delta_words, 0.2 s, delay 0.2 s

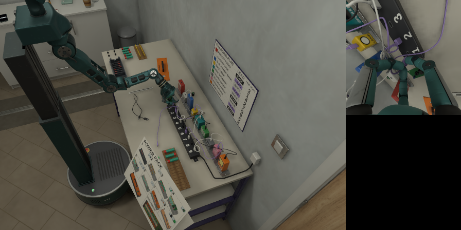R 16 1211 1119, 33 95 1, -70 24 67, 4, tips 0 -8 136, 12 7 153, -8 5 136. Base. Camera 1298, 1 77 64, 100 -1 0

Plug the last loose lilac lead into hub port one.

R right 0 close 4t500511491i492496496m515492486 B500500500
